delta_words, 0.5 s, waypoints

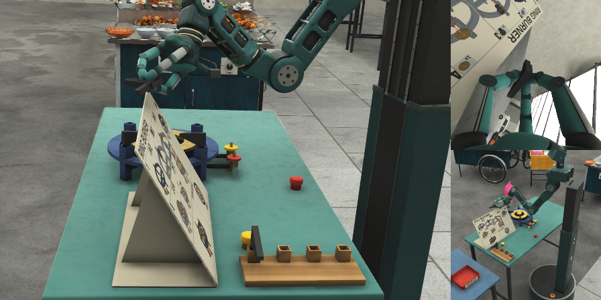R -143 289 1213, -48 28 -83, -26 -95 -17, 6, tips 0 -19 153, 7 4 150, -7 4 149. Base. Camera 614, 2 34 94, 100 -5 0

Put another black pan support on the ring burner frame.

R left 61 down 4 away 80 tipnear 14 cw 30 tipright 24 close 6t500522489i485491489m514491490 B500500500
